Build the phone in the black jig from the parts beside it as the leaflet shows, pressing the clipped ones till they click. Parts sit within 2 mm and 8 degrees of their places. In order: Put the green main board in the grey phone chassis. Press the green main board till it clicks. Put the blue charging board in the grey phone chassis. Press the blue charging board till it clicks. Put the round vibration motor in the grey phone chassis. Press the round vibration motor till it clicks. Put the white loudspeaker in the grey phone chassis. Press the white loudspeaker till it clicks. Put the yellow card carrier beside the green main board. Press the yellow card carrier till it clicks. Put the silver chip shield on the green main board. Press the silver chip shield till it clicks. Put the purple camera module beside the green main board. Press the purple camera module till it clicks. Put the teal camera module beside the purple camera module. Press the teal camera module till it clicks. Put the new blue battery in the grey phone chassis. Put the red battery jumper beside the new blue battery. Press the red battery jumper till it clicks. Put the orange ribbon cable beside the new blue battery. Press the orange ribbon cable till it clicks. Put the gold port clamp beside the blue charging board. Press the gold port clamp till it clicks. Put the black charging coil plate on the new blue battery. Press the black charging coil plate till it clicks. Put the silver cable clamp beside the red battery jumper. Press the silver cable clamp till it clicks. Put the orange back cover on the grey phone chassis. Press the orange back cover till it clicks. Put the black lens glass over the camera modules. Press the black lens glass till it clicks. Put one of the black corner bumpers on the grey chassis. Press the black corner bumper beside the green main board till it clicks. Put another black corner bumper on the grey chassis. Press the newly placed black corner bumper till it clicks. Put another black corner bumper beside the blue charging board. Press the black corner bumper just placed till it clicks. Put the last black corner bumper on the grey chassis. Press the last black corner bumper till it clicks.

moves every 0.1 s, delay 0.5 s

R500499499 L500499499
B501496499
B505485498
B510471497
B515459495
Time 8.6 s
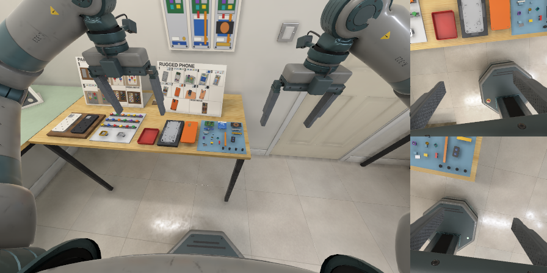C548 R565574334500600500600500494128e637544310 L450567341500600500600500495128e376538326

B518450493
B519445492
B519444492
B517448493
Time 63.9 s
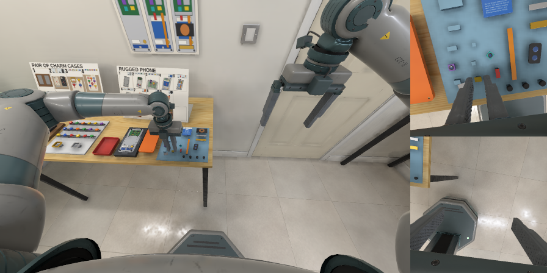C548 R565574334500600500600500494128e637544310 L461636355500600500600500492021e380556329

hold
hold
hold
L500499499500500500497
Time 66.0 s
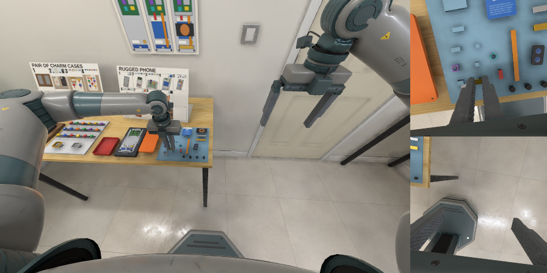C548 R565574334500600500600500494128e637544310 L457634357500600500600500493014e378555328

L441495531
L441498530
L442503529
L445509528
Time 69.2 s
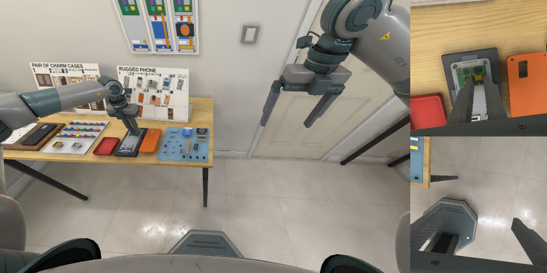C548 R565574334500600500600500494128e637544310 L407635382500600500600500496019e360554311

L500502499
L500504499e503499504
L500507499
L500508499
hold
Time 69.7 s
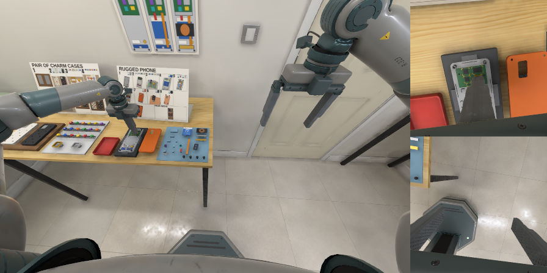C548 R565574334500600500600500494128e637544310 L407635382500600500600500496000e360554311

hold
L501503499
L501500499
hold
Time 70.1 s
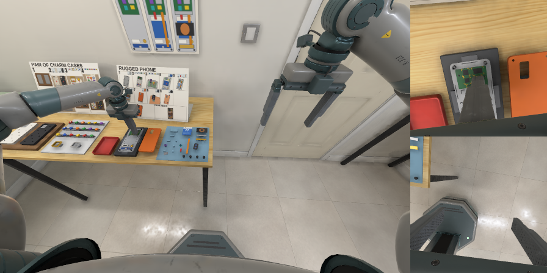C548 R565573334500600500600500494128e637544310 L406635382500600500600500496000e360553312

hold
hold
L501496498
L502491498
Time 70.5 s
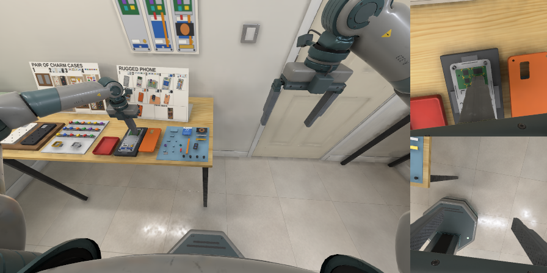C548 R565573334500600500600500494128e637544310 L406635383500600500600500496000e360553312

L507484494500499500500
L515479488500498500527
L528480479500497500500
L539484473500496500500
L546490468500496500500
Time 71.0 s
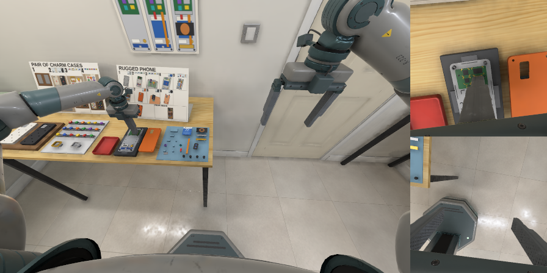C548 R565573334500600500600500494128e637544310 L407635382500600500600500496000e360553312

L550494466500495500500
L551499464500495500500
L552502464500495500500e515501516
L551506464499495499500e516502517
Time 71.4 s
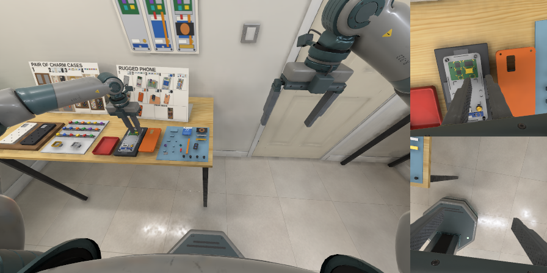C548 R565573334500600500600500494128e637544310 L414629377500600500600500499027e360551311

L550509464499495499500
L546513467499495499500
L541517471500496500500
L530519478500497500500
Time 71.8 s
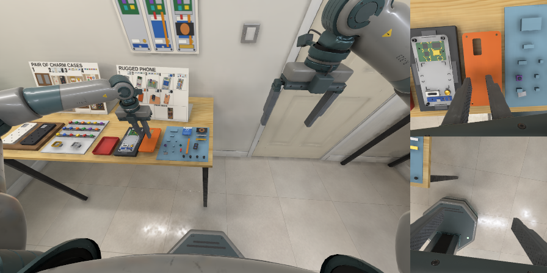C548 R565573334500600500600500494128e637544310 L431628365499600501600501505027e363551315

L519518485
L510512492499499499500
hold
hold
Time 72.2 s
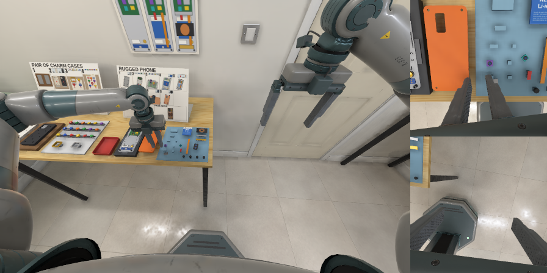C548 R565574334500600500600500494128e637544310 L447633354499600500599500510027e370554321

hold
L500506499
L500511499501501500500
L500512499
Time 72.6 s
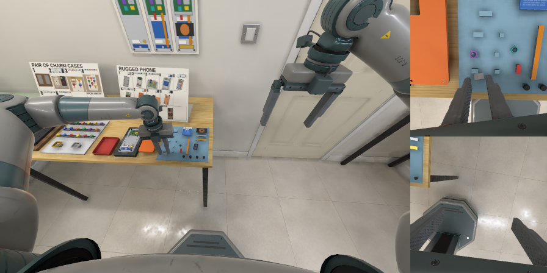C548 R565574334500600500600500494128e637544310 L452638351500600500599500512027e373557323

L500508499
L500504499500501500500
L500501499
hold
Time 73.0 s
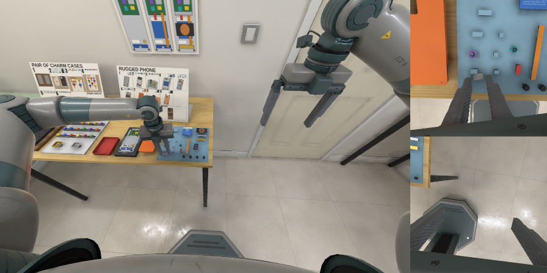C548 R565574334500600500600500494128e637544310 L452639351500600500599500512027e373558323

hold
L500499499500500500497
L500499499500500500496
hold
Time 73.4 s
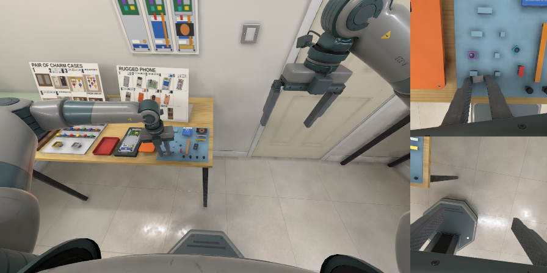C548 R565574334500600500600500494128e637544310 L452642351500600500599500511027e373559323

L500499500500500500497
hold
L500499499500500500497
hold
hold
